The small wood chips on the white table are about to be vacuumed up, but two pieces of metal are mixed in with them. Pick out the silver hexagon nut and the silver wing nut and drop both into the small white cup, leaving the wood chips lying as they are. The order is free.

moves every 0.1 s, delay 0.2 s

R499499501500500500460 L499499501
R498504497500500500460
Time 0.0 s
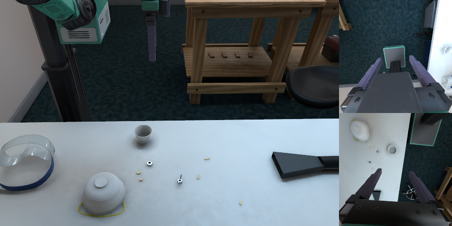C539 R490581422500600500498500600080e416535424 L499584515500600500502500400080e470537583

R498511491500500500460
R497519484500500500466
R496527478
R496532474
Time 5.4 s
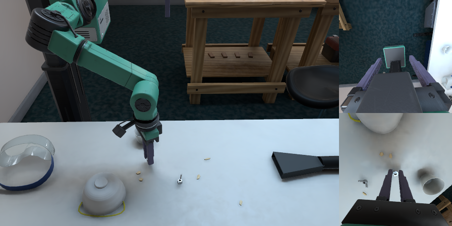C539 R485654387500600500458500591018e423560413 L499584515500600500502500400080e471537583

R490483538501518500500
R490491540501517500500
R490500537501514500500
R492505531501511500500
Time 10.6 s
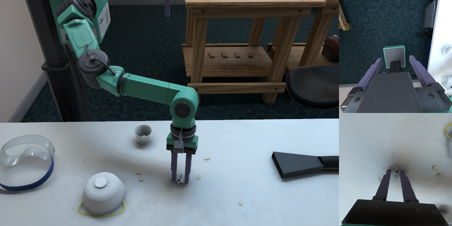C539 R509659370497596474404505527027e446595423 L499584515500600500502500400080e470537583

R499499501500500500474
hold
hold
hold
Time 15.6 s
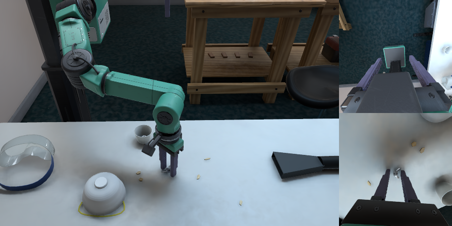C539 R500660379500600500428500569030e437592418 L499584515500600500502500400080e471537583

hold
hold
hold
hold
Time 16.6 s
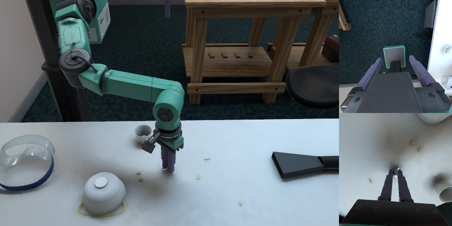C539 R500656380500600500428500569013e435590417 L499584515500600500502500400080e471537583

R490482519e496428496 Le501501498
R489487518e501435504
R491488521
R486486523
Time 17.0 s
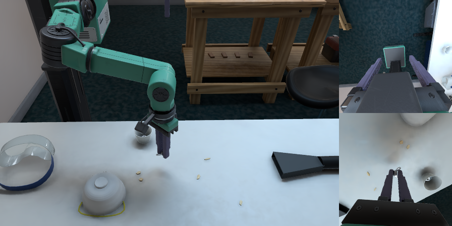C539 R496646385500600499428501570013e428568413 L499584515500600500502500400080e471537583

R479487531
R474491537
R473497540
R476504536e492477511
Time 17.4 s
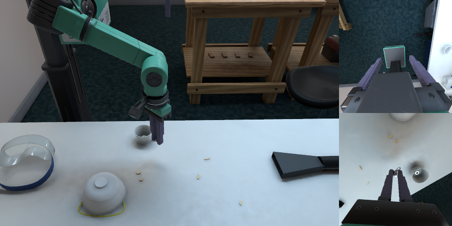C539 R491642396500600499428501569013e426548417 L499584515500600500502500400080e471537583

R480509530
R487512521
R492512512
R496509506
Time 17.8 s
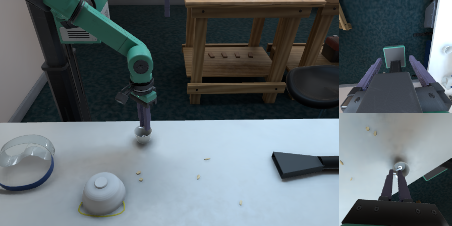C539 R481643411500600499428501569012e422537422 L499583515500600500502500400080e471537582

R498504503
R499501501
hold
R499499501
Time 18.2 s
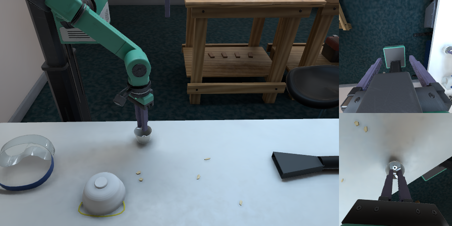C539 R479647414500600500428500569012e423538422 L499584515500600500502500400080e471537583

hold
hold
R500505500
R500514499500500500510
R500514499500500500508
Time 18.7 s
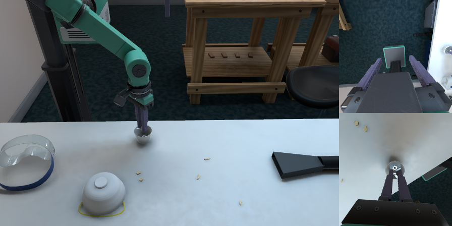C539 R479647415500600500428500569012e423538422 L499584515500600500502500400080e471537583

R500507500
hold
hold
R498492501
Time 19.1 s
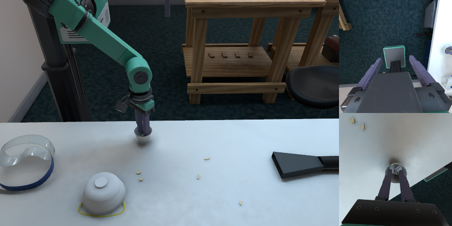C539 R479653414500600500428499569020e425541420 L499584515500600500502500400080e471537583

R498483500499500500509
R496473498
R493465495500500500540
R488460490
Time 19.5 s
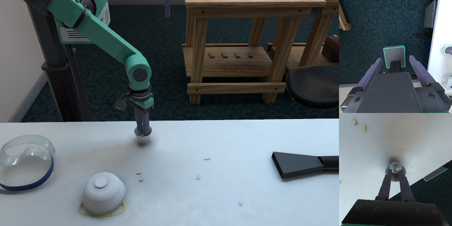C539 R479649414500600500428500569020e424539421 L499584515500600500502500400080e471537583

R482458485500500500524
R480462482
R480470482e474501505
R483479485e476510499
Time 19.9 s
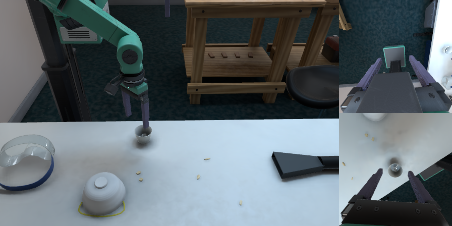C539 R474633409501600499428501569080e413532427 L499584515500600500502500400080e471537583

R487486489e485509498
R492492493
hold
R499498501
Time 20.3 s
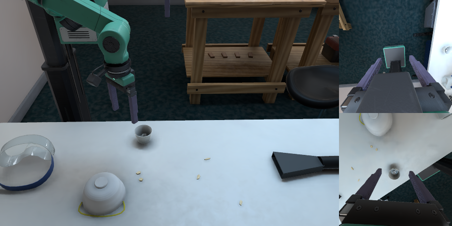C539 R467623403501600500428501569080e403533428 L499584515500600500502500400080e471537582

R499498501500500500500
R499499501
hold
hold
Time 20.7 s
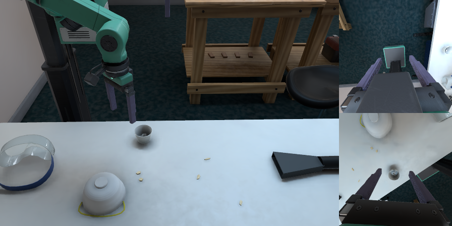C539 R466622402500600500428500569080e403533429 L499584515500600500502500400080e471537583

hold
hold
hold
hold
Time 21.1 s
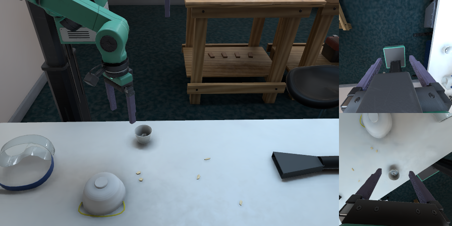C539 R466622402500600500428500569080e403533428 L499584515500600500502500400080e471537583

hold
hold
hold
hold
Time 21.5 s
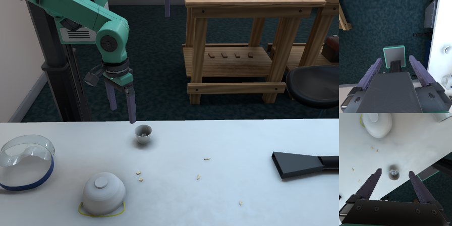C539 R466622402500600500428500569080e403533428 L499584515500600500502500400080e471537583

done
